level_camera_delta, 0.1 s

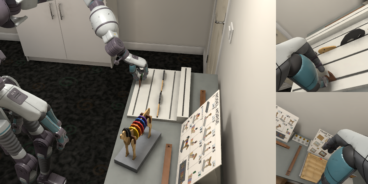R -279 618 551, 1 100 0, 95 -1 -30, 119, tips 21 -14 152, 30 130 154, 6 130 155. L -3 1103 1416, 11 99 0, -99 11 -7, 5, tips 21 -40 153, 24 -76 155, 9 -55 93. Base. Camera 1152, -1 65 76, 100 2 0

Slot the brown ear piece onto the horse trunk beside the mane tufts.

R500501500500500500500t500500500i500500500m500500500 L499510500500500500499t500500500i500500500m500501500 B500500500
